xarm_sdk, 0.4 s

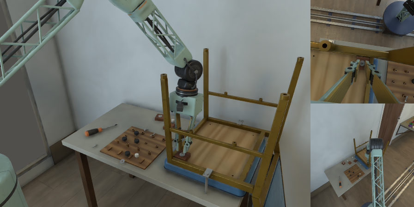R 93 -790 143, -10 12 -99, 73 68 0, 21. Base. Camera -765 -489 803, 88 -19 -44, -24 -97 -6
arm.set_servo_cartesian([92.6, -789.7, 143.1, 179.8, -8.9, 133.2])
arm.set_gripper_position(100)
base.move(0.0, 0.0, 0.0)

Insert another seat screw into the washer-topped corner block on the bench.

arm.set_servo_cartesian([128.5, -792.7, 156.4, 178.7, -8.4, 148.1])
